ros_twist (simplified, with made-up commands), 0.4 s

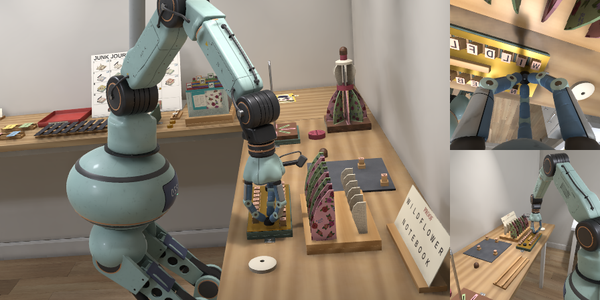R 376 -372 46, 0 0 -100, -17 -98 0, 13, tips 0 -15 147, 12 7 147, -13 7 147. Base. Camera 525 -1549 604, -18 93 -31, 98 16 -11

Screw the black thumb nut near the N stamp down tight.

twist: {linear: {x: -0.001, y: -0.001, z: 0.000}, angular: {x: 0.00, y: 0.01, z: -2.18}}
gripper: {position: 0.014}
thumb: {thumb_x: 0.000, thumb_y: 0.000, thumb_z: 0.000}
index: {index_x: 0.000, index_y: 0.000, index_z: 0.000}
middle: {middle_x: 0.000, middle_y: 0.000, middle_z: 0.000}
cmd_vel: {linear: {x: 0.000, y: 0.000}, angular: {z: 0.000}}
